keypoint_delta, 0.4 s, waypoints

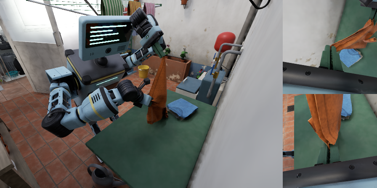R 54 420 555, 50 69 52, 78 -9 -62, 4. L 105 176 625, 56 70 -43, -56 71 43, 3. Base. Camera 1409, 2 55 84, 100 -3 0

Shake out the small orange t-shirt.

R521525512498479521491483528 L500500500497503502502497498 B500500500
